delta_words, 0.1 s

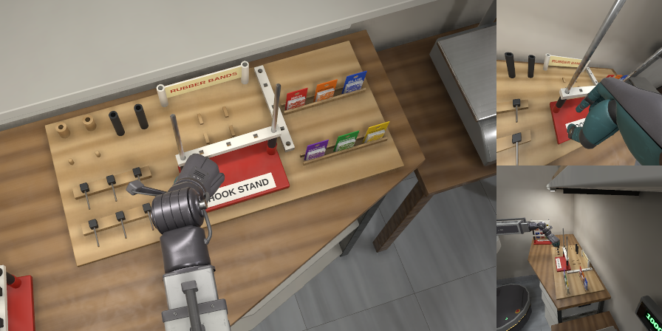R -108 1176 423, -18 98 6, 43 3 90, 10, tips 15 27 122, 15 68 123, 6 36 87, -9 31 78, -18 32 70. Camera 1324, 1 93 37, 100 -1 0

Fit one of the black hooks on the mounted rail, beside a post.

R left 28 down 12 near 16 tipaway 2 cw 8 tipleft 1 close 1t500500500i499500500m500501500r501499499l500500501
